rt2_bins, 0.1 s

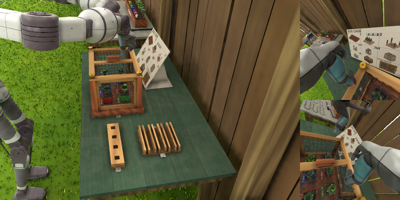R 745 -50 311, 2 3 -100, 61 80 4, 24, tips 24 27 133, 25 90 135, 9 54 93. L 754 207 288, 0 -1 -100, -56 -83 1, 30, tips 24 -23 136, 24 -92 137, 9 -54 93. Base. Camera 576 -1374 939, 18 80 -58, 98 -20 3

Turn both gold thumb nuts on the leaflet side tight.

0 134 112 126 127 129 144 202 128 128 128 128 128 128 128 128 128 134 119 129 128 128 140 195 128 130 129 128 127 130 128 128 128 128 128 128
